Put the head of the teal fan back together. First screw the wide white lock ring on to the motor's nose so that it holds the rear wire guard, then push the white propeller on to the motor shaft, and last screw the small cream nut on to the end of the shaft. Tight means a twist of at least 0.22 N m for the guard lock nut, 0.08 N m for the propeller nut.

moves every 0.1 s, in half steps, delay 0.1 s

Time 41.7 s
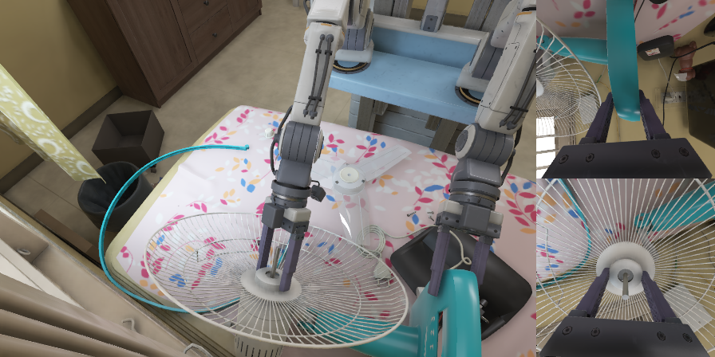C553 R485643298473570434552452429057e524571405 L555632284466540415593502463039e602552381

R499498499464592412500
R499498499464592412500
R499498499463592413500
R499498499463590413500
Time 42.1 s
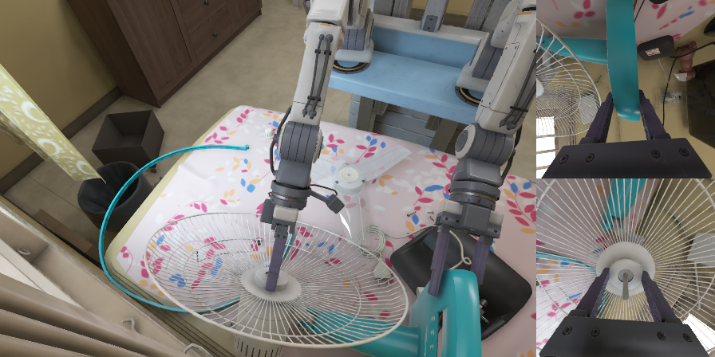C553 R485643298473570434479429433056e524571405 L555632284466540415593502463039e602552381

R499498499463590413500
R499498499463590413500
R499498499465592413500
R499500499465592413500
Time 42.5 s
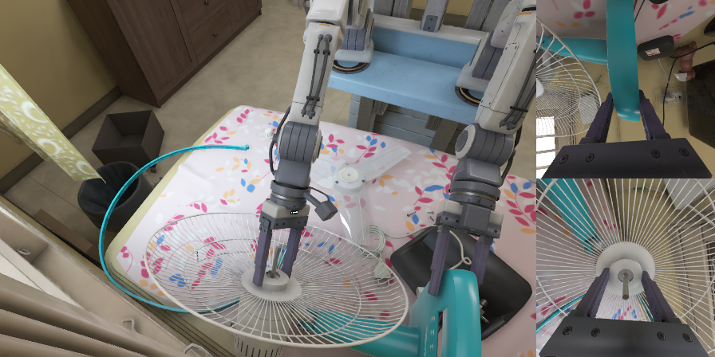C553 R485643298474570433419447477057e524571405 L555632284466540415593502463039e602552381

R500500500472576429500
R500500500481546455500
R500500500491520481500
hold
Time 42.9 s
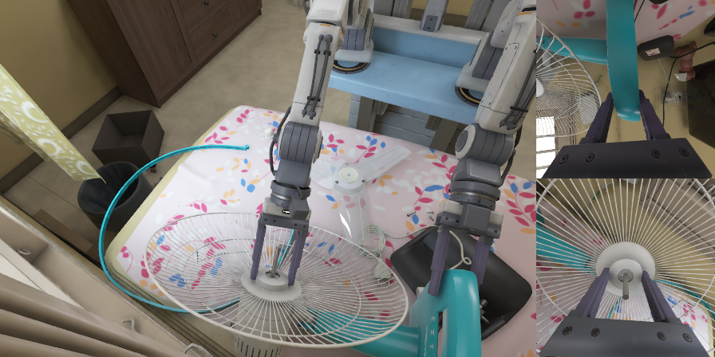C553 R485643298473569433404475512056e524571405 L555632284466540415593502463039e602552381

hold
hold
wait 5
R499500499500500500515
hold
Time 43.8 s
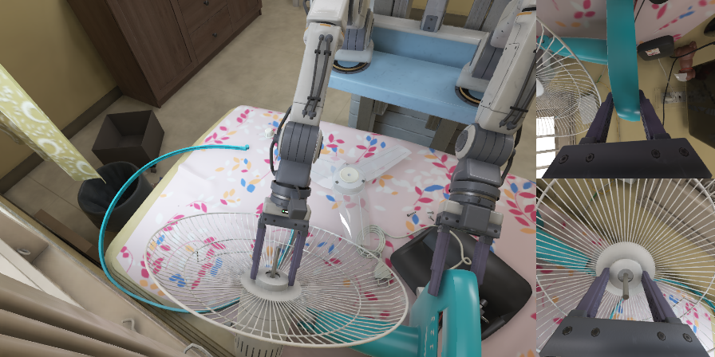C553 R485643298473569433404475513057e524571405 L555632284466540415593502463039e602552381

R500502500
hold
R500502500506484516500
R500500500517454543500
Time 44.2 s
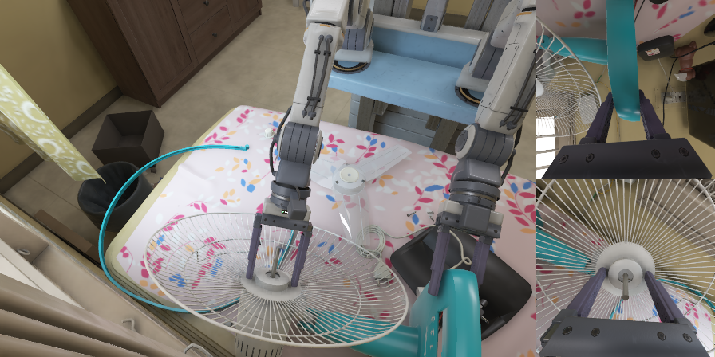C553 R485643298473569433404475513071e524571405 L555632284466540415593502463039e602552381

R500500500527428570500
R500500500531414583500
R500500500533410585500
R500500500535410587500
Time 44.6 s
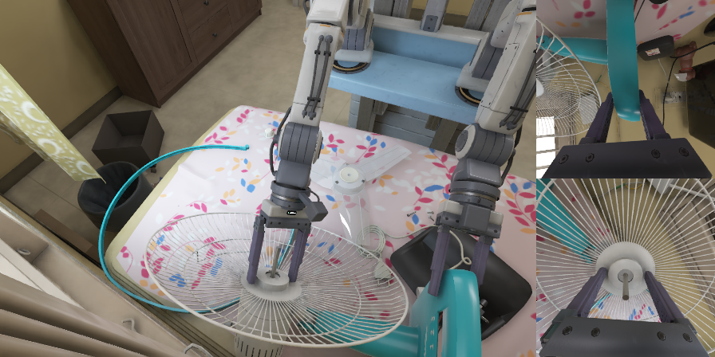C553 R485643298473569433425442470071e524571405 L555632284466540415593502463039e602552381

R500500500536410588500
R500500500534410590500
R500500500533408588500
R500500500535408587500
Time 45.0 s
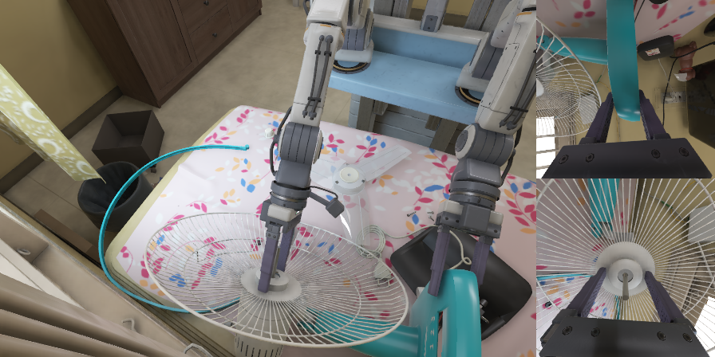C553 R485643298473569433489429431071e524571405 L555632284466540415593502463039e602552381

R499500501535410587500
R500500500536410588500
R500500500534410590500
R500498500536408588500
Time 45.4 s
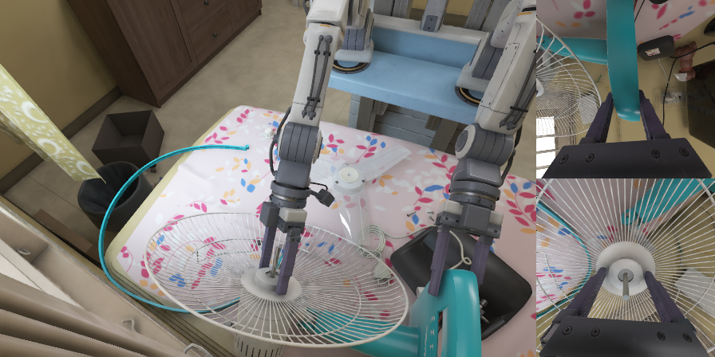C553 R485643298473569433560458432071e524571405 L555632284466540415593502463039e602552381

R500500500535408587500
R500500500535408587500
R500500500533410588500
R500500500533410588500
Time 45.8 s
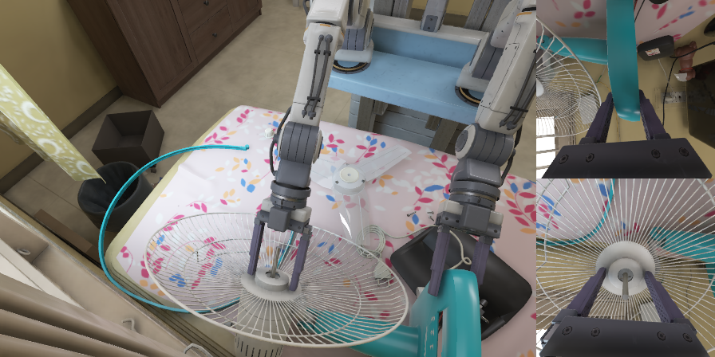C553 R485643298474569433596511474071e524571405 L555632284466540415593502463039e602552381

R500500500534410590500
R500500500536410588500
R500500500536410588500
R499500499535408587500
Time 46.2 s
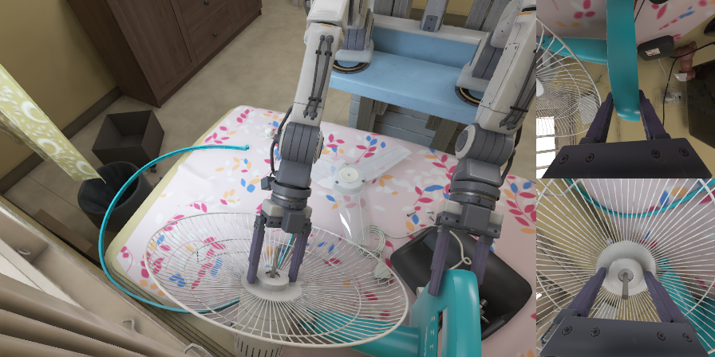C553 R485643298473569433575558530071e524571405 L555632284466540415593502463039e602552381

R500500500535408587500
R499500501535408587500
R500500500528426574500
R500500500516454545500
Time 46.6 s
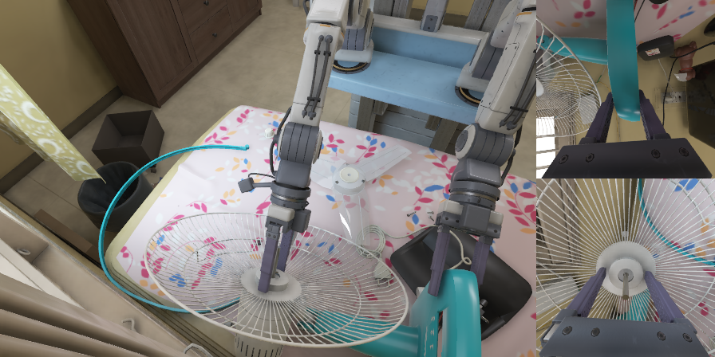C553 R485643298473569433512571569071e524571405 L555632284466540415593502463039e602552381

R500500500
hold
R499500501501500501495
R500500500
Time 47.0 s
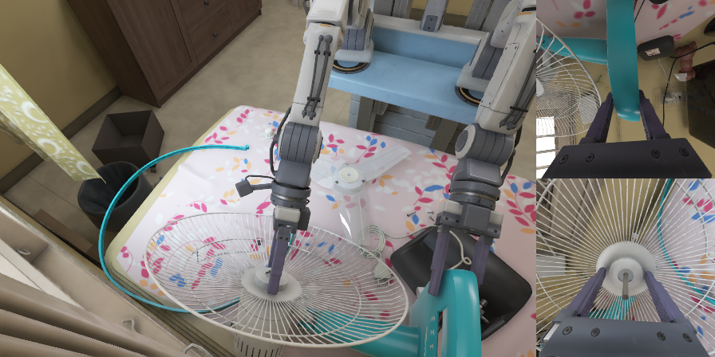C553 R485643298473569433492568573071e524571405 L555632284466540415593502463039e602552381

R500500500500500500495
hold
R500500500500500500495
hold
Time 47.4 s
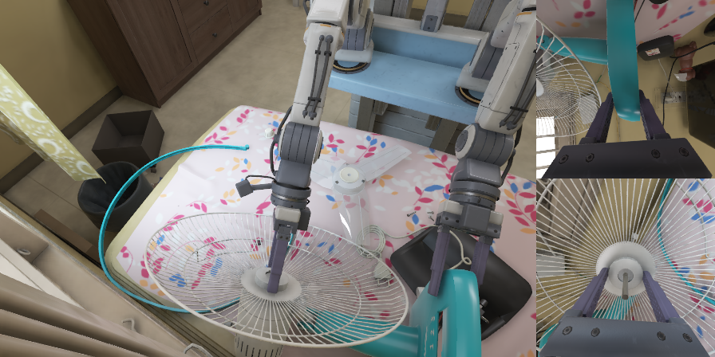C553 R485643298473569433492568573058e524571405 L555632284466540415593502463039e602552381

R501500499500500500495
R500500500
hold
hold
R499500499493518483495
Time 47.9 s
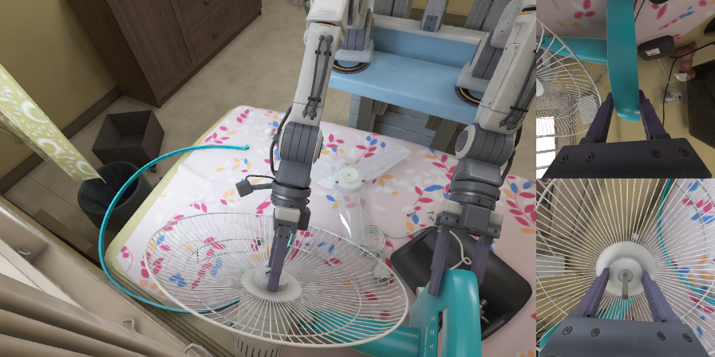C553 R485643298473569433492568573057e524571405 L555632284466540415593502463039e602552381

R499500499483548454500
R499500499472574426500
R499500499465588413500
R500500500464594409500
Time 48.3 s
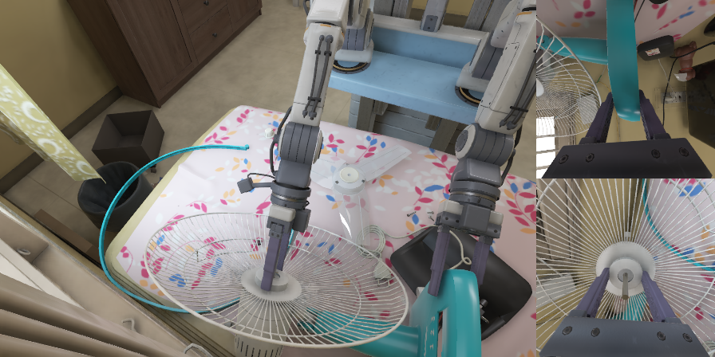C553 R485643298473569433541571557057e524571405 L555632284466540415593502463039e602552381

R500500500464596409500
R500500500464596409500
R499500499463596407500
R499500499463594407500
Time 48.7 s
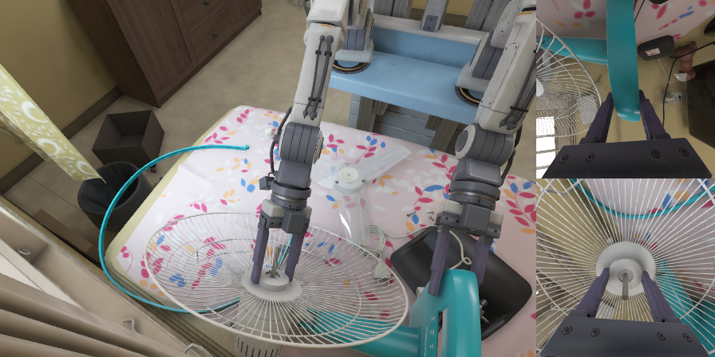C553 R485643298473569433592540504056e524571405 L555632284466540415593502463039e602552381

R500500500463594407500
R500500500463594407500
R500500500463596407500
R500500500463596407500
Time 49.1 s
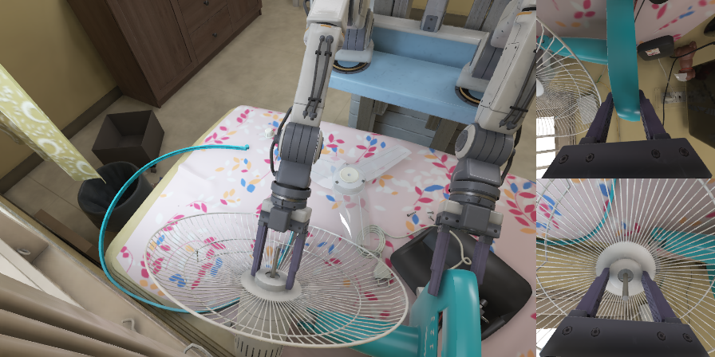C553 R485643298473569433584483448057e524571405 L555632284466540415593502463039e602552381

R500500500463594407500
R500500500463594407500
R500500500463594407500
R500500500463596407500
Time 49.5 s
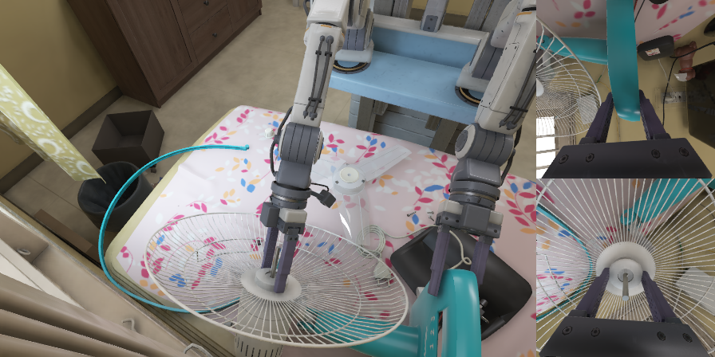C553 R485643298473570434523438425057e524571405 L555632284466540415593502463039e602552381

R500500500463596407500
R500498500461596409500
R500498500461594409500
R499498499468578424500
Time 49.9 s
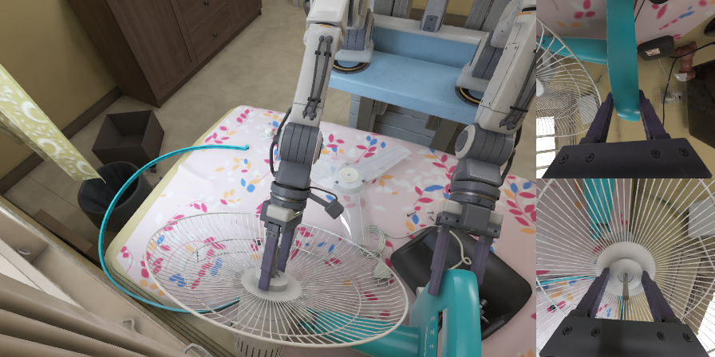C553 R485643298473570434447432449057e524571405 L555632284466540415593502463039e602552381

R499498499479550452500
R501498499490524477495
hold
hold
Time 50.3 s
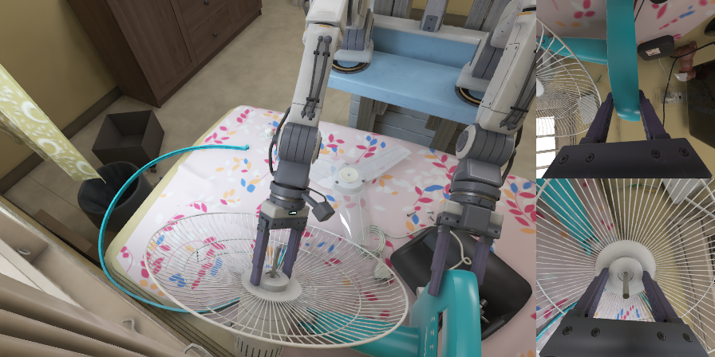C553 R485643298473570433426441468060e524571405 L555632284465540415593502463039e602552381

hold
R502496496497502497505
hold
hold
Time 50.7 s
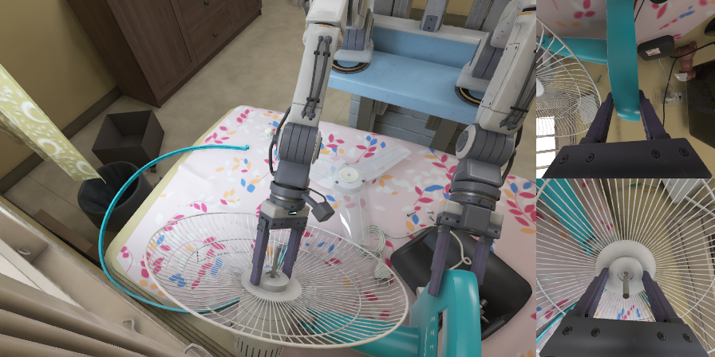C553 R485643298473570434426441468060e524571405 L555632284465540415593502463039e602552381

hold
R503496497499502499520
hold
R503498500500500500500 L503502497500496497531
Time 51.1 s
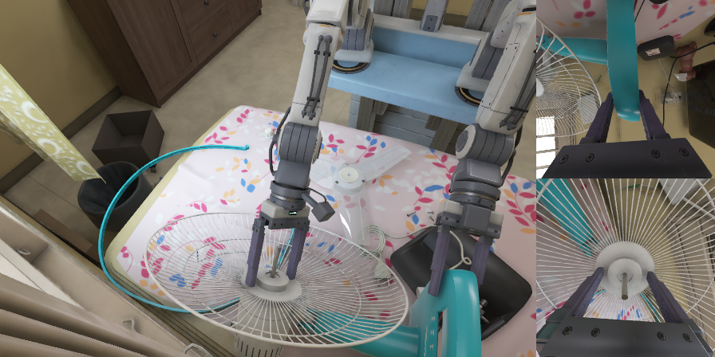C553 R485643298473569433425441469080e524571405 L555632284465540415593502463039e602552381

R506488513500498500500
R511474528502490509500 L503498503
R512464535512466532500 L509488522
R514464533523440559500 L517478543
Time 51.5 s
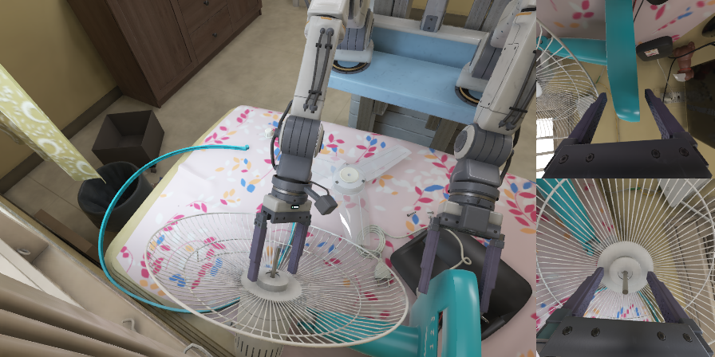C553 R486639301473569433431437463080e525567408 L556632284467541415593501464070e602552382

R514466533531420577500 L523470562
R515468532533412585500 L526466571
R512468532535410587500 L527466572
R512468532535410587500 L528466571
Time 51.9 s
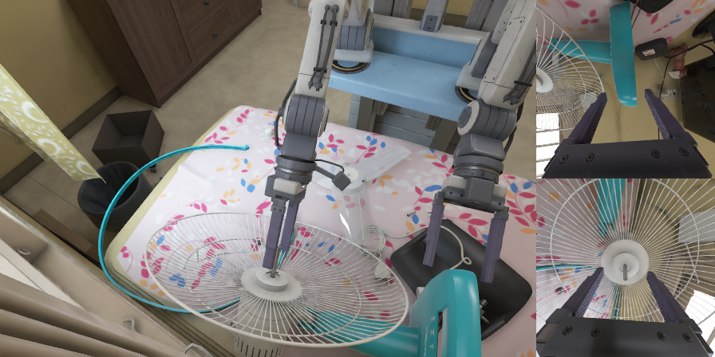C553 R489634307473569433493429430080e527561414 L560626296467541415594501465070e607546392

R512466532535410587500 L526468568
R512466532535410587500 L522472561
R514466531535410587500 L515482541
R514468531535410587500
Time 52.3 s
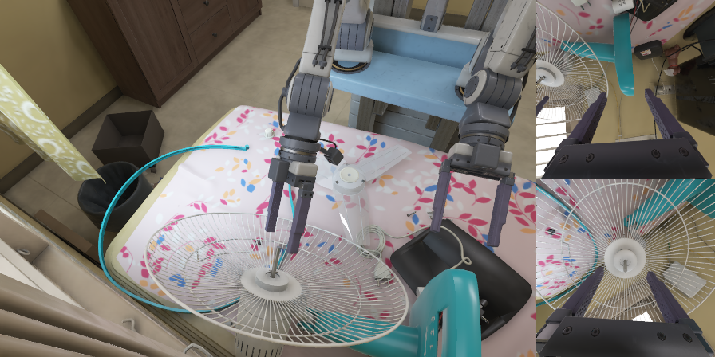C553 R491628312473569433562459433080e529556420 L564621306467541415594501465070e613542403

R514468531535410587500
R511470530532416581500
R509480522522442558500
R504490510511470530500
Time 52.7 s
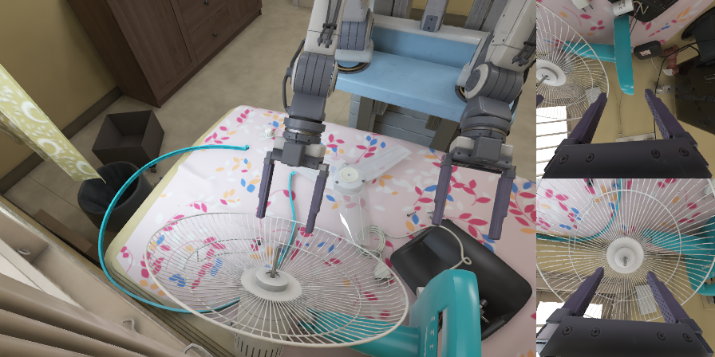C553 R493623317473569433595507470080e531552425 L564621307467541415594501465070e614542403

hold
hold
hold
R517516525509504492500
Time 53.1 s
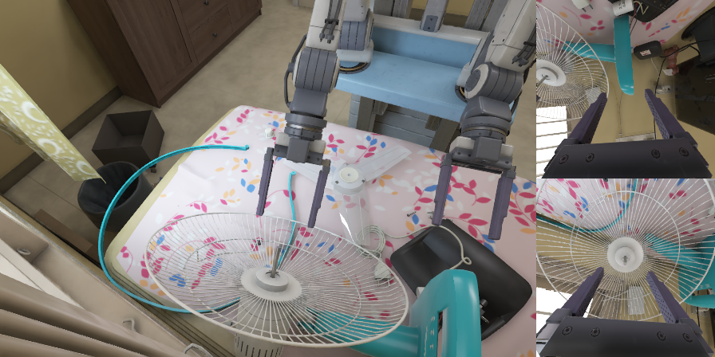C553 R493622318473569433596512474080e532552425 L564621307467541415594501465070e614542403

R538534552519508483500
R558552580530514476500
R570562593537518472500
R576568604541520471500
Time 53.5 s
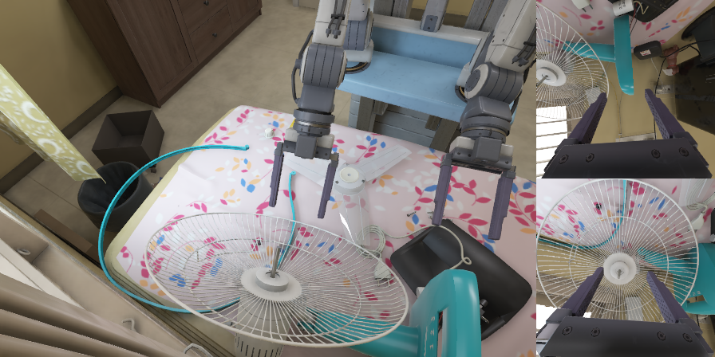C553 R502630329478581445595505469080e534550429 L564621307467541415594501465070e614542403

R577570608546520470500
R579570609546522470500
R579568609547522472500
R579566609547524474500
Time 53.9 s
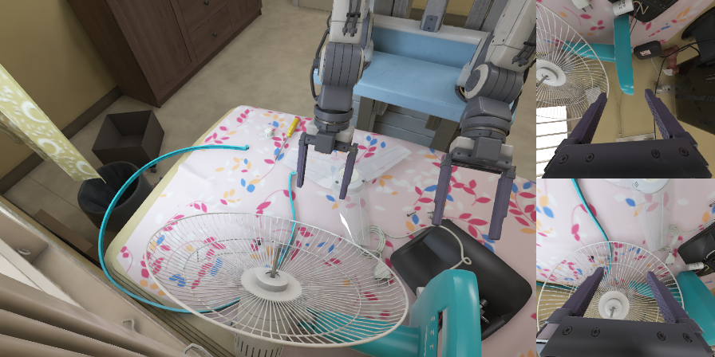C553 R515642347488595471590498457080e537549430 L564621307467541415594501465070e614542403

R577564608545522476500
R570556596541520480500
R556546578534518484500
R537528547522512491500
